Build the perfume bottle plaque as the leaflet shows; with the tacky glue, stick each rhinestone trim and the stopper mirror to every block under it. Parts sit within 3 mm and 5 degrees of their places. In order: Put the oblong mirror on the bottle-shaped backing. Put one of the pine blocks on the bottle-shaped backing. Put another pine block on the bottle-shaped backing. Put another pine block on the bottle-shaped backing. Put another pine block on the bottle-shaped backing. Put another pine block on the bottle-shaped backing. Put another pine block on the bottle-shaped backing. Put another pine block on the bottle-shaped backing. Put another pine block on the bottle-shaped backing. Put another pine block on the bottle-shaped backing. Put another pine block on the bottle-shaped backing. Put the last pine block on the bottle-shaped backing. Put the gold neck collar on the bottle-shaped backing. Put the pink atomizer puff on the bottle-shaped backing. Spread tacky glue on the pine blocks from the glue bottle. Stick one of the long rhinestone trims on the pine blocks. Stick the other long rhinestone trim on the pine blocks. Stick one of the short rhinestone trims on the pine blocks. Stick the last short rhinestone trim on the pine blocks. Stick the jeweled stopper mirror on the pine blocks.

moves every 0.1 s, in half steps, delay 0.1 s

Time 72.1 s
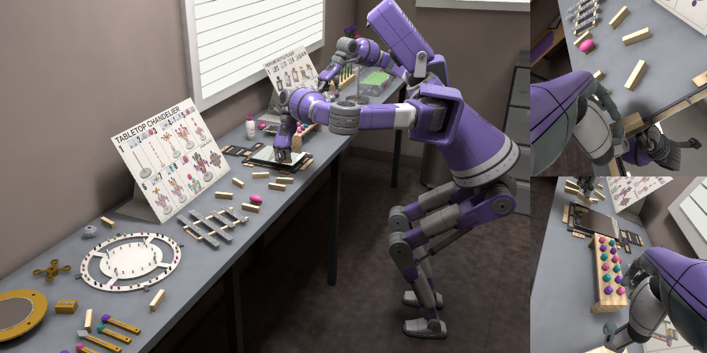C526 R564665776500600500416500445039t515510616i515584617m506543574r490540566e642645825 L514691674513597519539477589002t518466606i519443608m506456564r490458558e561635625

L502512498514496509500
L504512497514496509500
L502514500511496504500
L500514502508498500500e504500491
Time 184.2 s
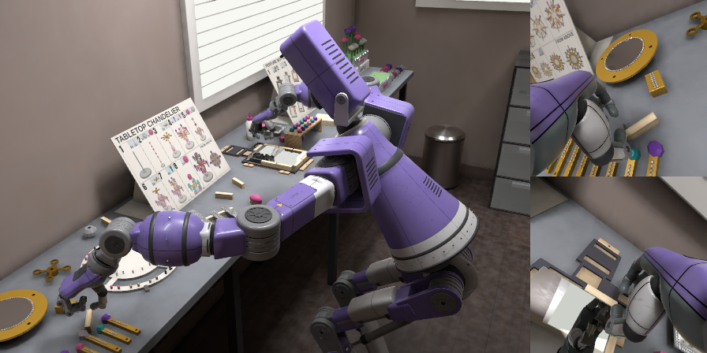C526 R494691721500600500411500545010t518529606i518565608m507544574r490541566e591639708 L398694475500600500598500522011t517471606i518435608m507456574r490460566e497645482

L493536517500496500500
L497532508
L499524503
L500514500
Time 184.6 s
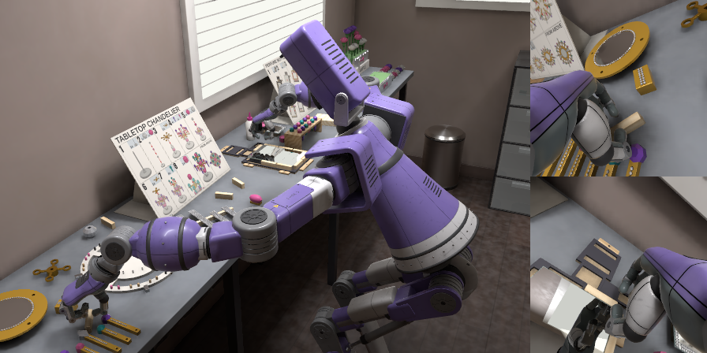C526 R494691721500600500411500545010t518529606i518565608m507544574r490541566e591639708 L398700476500600500597500523011t517471606i518435608m507456574r490460566e496647483

hold
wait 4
L501500502
hold
hold
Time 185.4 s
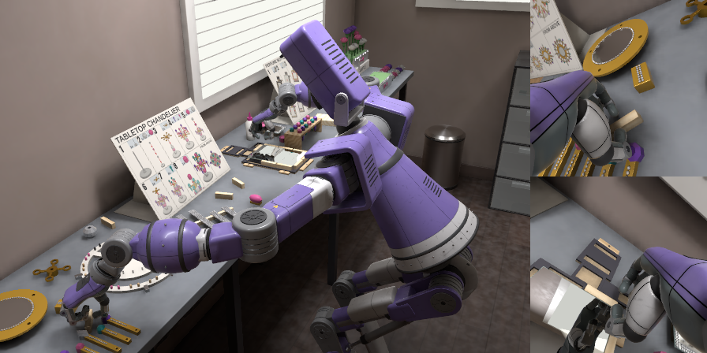C526 R494691721500600500411500545010t518529606i518565608m507544574r490541566e591639708 L398700476500600500597500523011t517471606i518435608m507456574r490460566e496647483

hold
Lt500495500i500505500
hold
Li500505500
Lt500498500i501505500
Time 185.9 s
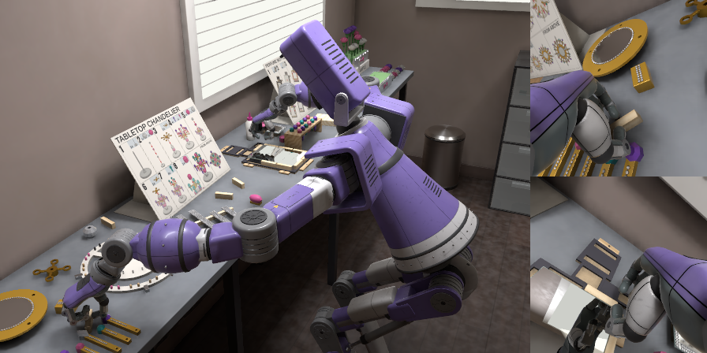C526 R494691721500600500411500545010t518529606i518565608m507544574r490541566e591639708 L398700476500600500597500523004t517467606i518440608m507456574r490460566e496647483

Li501505500
Lt500498500i501505500
Lt500501499i500501499
L500500500t500498498i500503498m500500498r500500498
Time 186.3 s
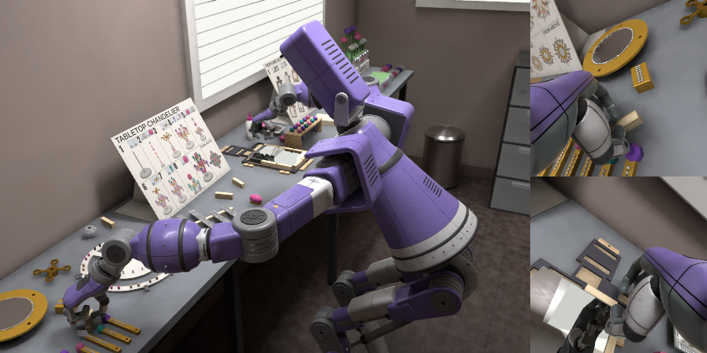C526 R494691721500600500411500545010t518529606i518565608m507544574r490541566e591639708 L398700476500600500597500523002t517467606i519443608m507456574r490460566e496647483

Lt501497498m500500497r500500497
Lt501496498i501504498m500500497
Lm500500497r500500497
Lm500500497r500500497
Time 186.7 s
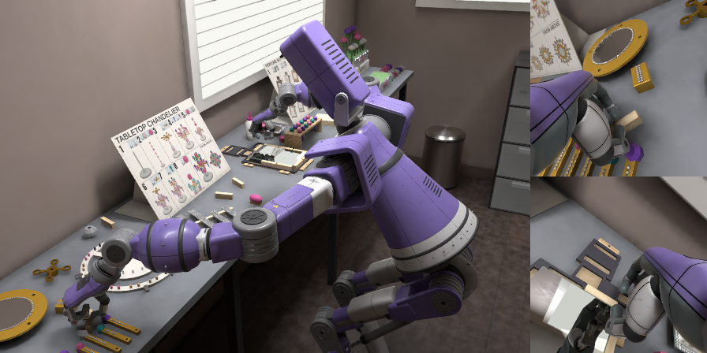C526 R494691721500600500411500545010t518529606i518565608m507544574r490541566e591639708 L398700476500600500597500523002t518466606i519443608m507456571r490460562e496647483

Lm500500497
R502484490500494500500 L500494500m500500497r500500497
R508456476500482500500 L500484500
R514432460500472500500e520482499 L503466505501502502500m500500497r500499498
